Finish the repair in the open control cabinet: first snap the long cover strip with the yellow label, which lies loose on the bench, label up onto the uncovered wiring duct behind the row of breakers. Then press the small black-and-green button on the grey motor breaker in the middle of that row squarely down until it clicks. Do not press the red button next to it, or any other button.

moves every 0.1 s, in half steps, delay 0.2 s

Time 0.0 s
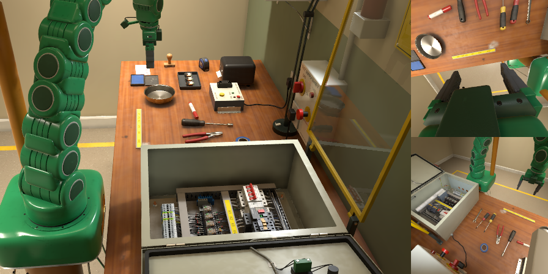C534 R455666615500600501512501401094e432574556

hold
R499506502500494500500
R495516504500486500497
R491528506500476500500
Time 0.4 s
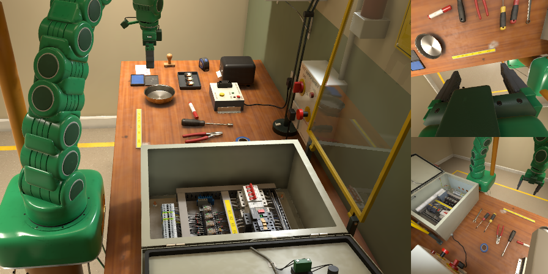C534 R455666616500600501514501401094e432574556

R487536508500468500500
R483542510500464500500
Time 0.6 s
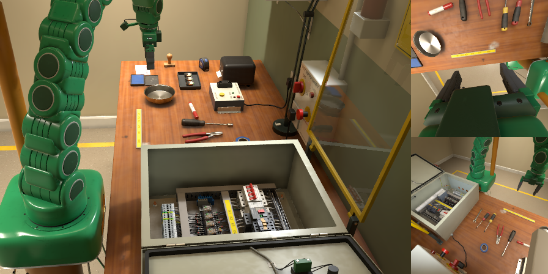C534 R454668616500600501519501402091e432575557

R482546512500462500497
R485544511500462500500
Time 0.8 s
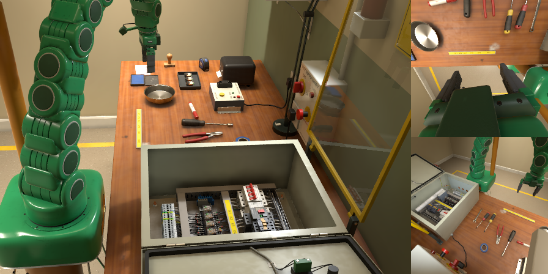C534 R452673617500600501532501405091e432577558

R486544509500462500500
R485542511500464500500
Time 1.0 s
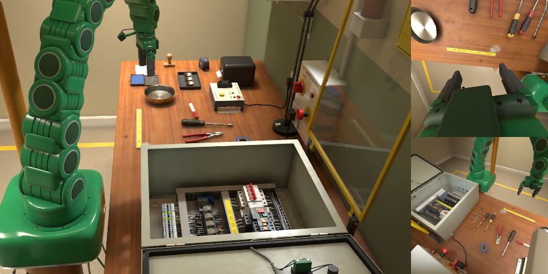C534 R450679619500600500548500413088e432580561

R483542513500462500497
R485542511501462498500
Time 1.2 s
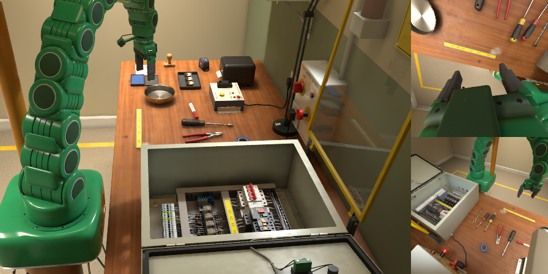C534 R449683619499600500557500418088e432582562

R486544509502462501500
R483542510502464501500
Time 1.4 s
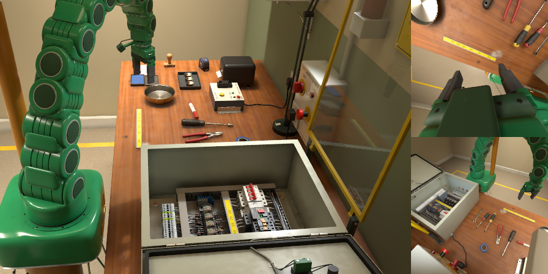C534 R447687621500600500569500427085e431584565

R485542511500464500496
R486544509500462500500
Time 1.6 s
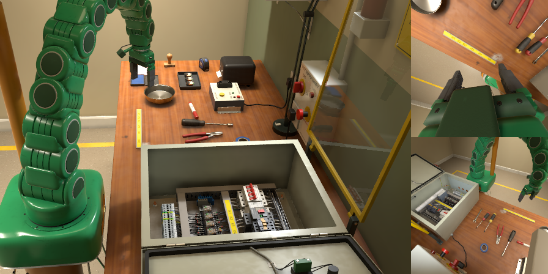C534 R445693622499600500580501440085e431588567

R483546510500462500500
R484544508500464500500
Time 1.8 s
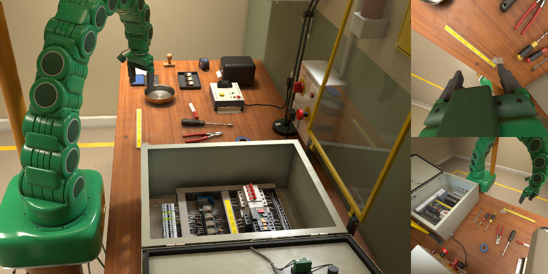C534 R444698623500600500588500452081e431591570

R485544511500464500497
R485542511500462500500
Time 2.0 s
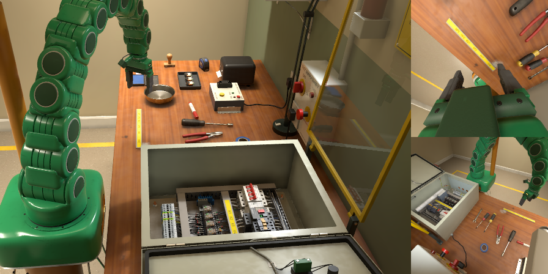C534 R442703624500600500594500465081e431594572

R486542512503462500500
R485542511503462500500
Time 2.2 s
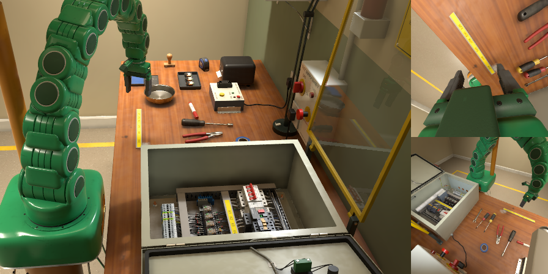C534 R441707625500600499597500475078e430596573

R485542511500462500497
R487538511500466500500
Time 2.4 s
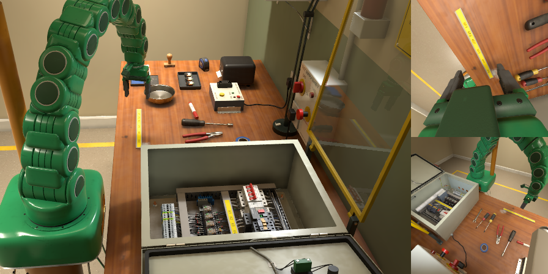C534 R439712627500600500599500489078e430599576

R489532509500474500500
R492520504500484500500
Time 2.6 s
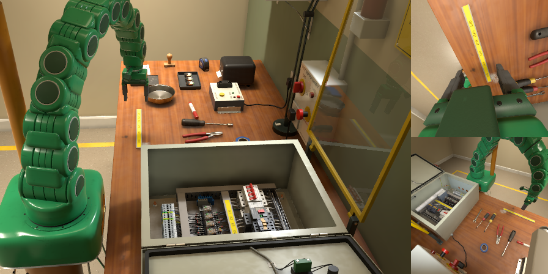C534 R437716628500600500600500503075e430602578

hold
R500500500
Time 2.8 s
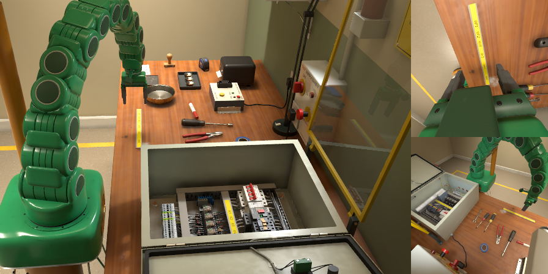C534 R436720628500600499599500513075e429606580

hold
hold
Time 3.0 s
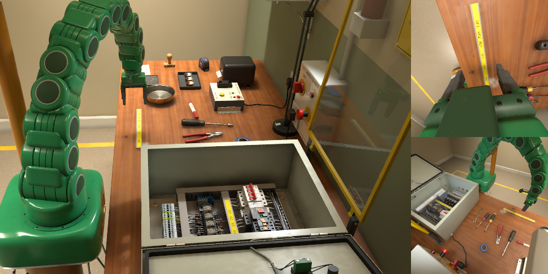C534 R436720629500600500599500513075e429606580

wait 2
R504526498500500500491
R508552496500500500478
R512572494
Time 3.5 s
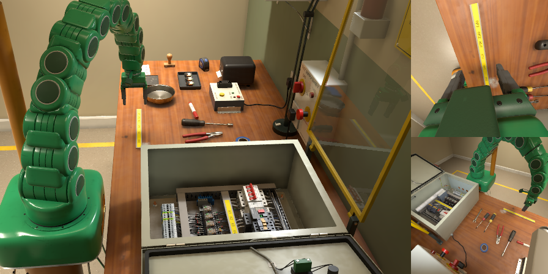C534 R436720629500600500599500513075e429607581

R512582494502500501490
R509588494
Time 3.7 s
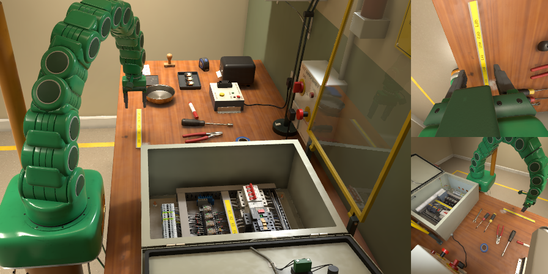C534 R437726628500600499599500513056e430610582

R505586494
R501564496501500498500
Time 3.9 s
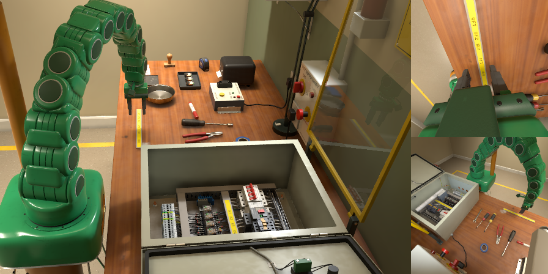C534 R439734628500600500599500513046e432615584

R500540497
R500520497
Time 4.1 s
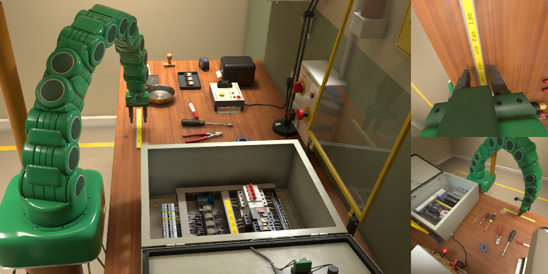C534 R439744627499600500599501513046e433622587

hold
hold
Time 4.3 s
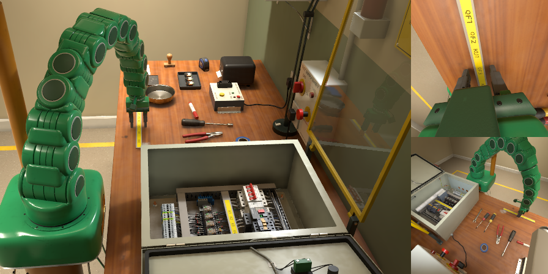C534 R439748627500600500599500513046e433626589

hold
hold
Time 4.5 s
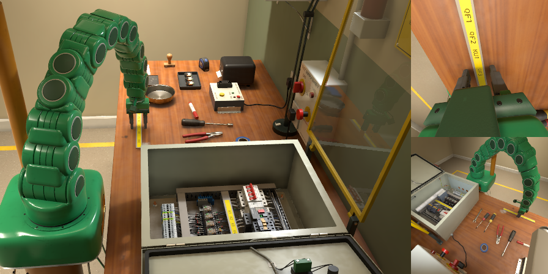C534 R439749627500600500599500513046e433626589

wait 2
R500500500500500500460
R500500500500500500460
R500500500500500500460
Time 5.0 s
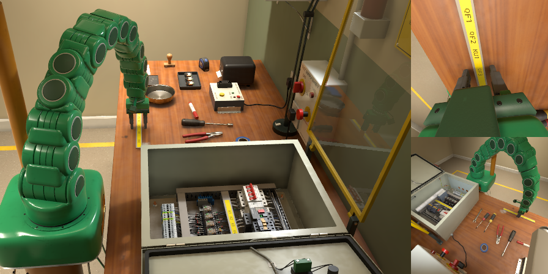C534 R439749627500600500599500513046e433626589

R500500500500500500471
hold
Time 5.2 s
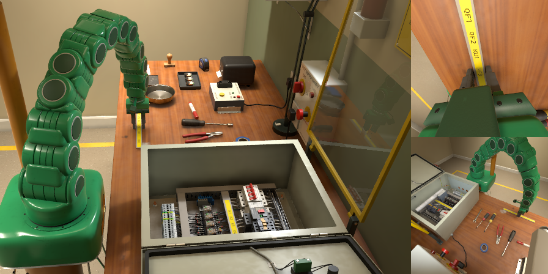C534 R439749627500600500599500513025e433626589

hold
R500490500
R500474500e507482487
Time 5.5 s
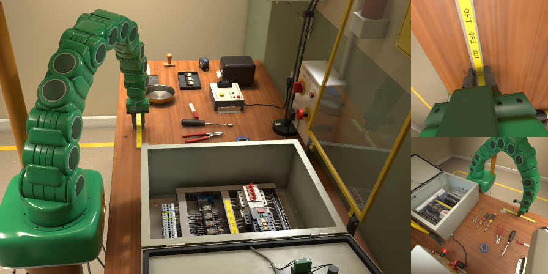C534 R439749627500600500599500513024e433626589

R501446498
R504416495
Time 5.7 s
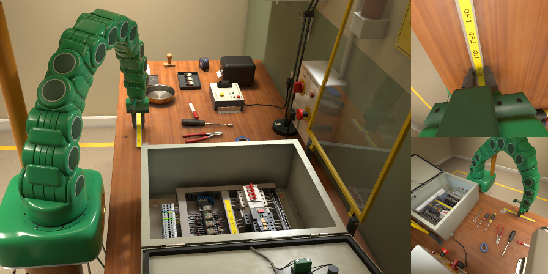C534 R439747627500600500599500513024e433624588

R509402491
R510406490
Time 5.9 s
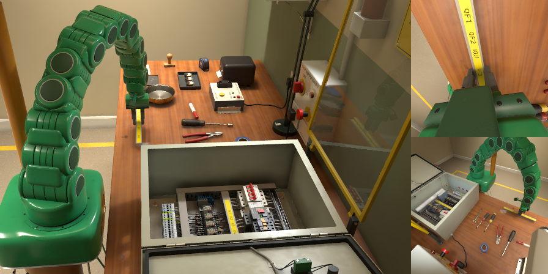C534 R439741627500600501599500513024e434622586

R510434490
R505468494
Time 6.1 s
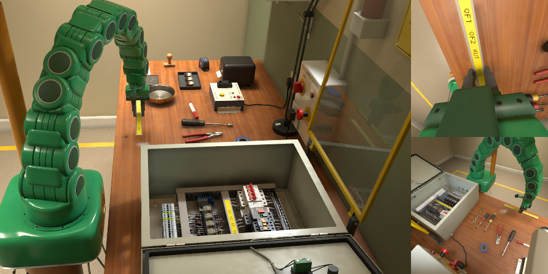C534 R440730626500600501599500513024e434614582

hold
hold
